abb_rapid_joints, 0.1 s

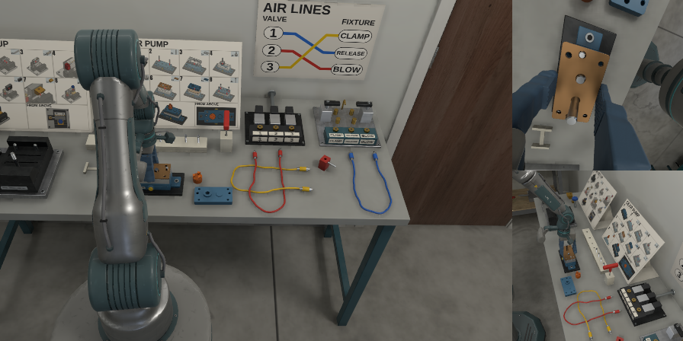R joints -23 32 115 0 40 -84, 453 177 921, -12 -5 -99, -95 -29 13, 59. Torso joints 214. Camera -329 -312 1928, 66 14 -73, 27 -96 6
MoveAbsJ [-22.7,32.3,114.8,0.1,39.9,-84.4], vmax, fine, tool0;
g_MoveTo 58.7;
Set_torso [214.2];

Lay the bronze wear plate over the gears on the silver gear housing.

MoveAbsJ [-22.7,32.5,114.7,0.1,40.1,-84.3], vmax, fine, tool0;
g_MoveTo 73.9;
